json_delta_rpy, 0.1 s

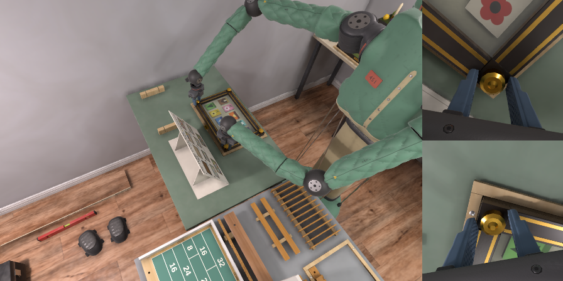R 609 -744 49, 0 0 -100, -88 -48 0, 39. L 613 -350 48, 0 0 -100, -48 88 0, 36. Base. Camera 1063 297 1267, -27 -49 -83, -88 47 1

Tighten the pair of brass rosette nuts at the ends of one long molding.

{"right": {"position": {"x": -0.5, "y": -0.2, "z": 0.1}, "rotation": {"roll": 0.0, "pitch": 0.0, "yaw": -11.3}, "grip": 0.17}, "left": {"position": {"x": -0.8, "y": 0.0, "z": 0.2}, "rotation": {"roll": 0.1, "pitch": 0.2, "yaw": -11.5}, "grip": 0.17}}
